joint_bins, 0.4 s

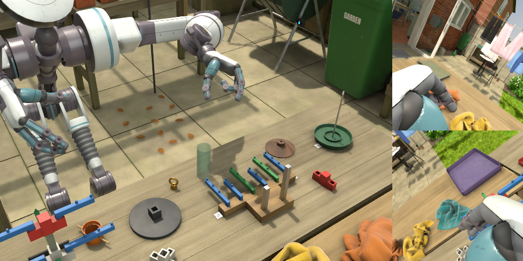R joints 106 48 -35 124 74 -90 121, 671 -97 451, 19 84 -51, 84 -41 -36, 119, tips 21 -14 152, 30 130 154, 6 130 155. L joints -3 81 52 137 46 -56 121, 650 393 355, 69 -54 -48, -64 -76 -7, 48, tips 22 -11 153, 22 -104 155, 8 -54 93. Torso joints 352. Camera 1573 -246 1079, -68 40 -61, 51 86 0

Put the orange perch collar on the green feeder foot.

128 128 128 128 128 128 128 255 128 128 128 128 128 128 128 128 128 117 163 101 120 117 172 132 105 128 128 128 128 128 128 128 128 128 128
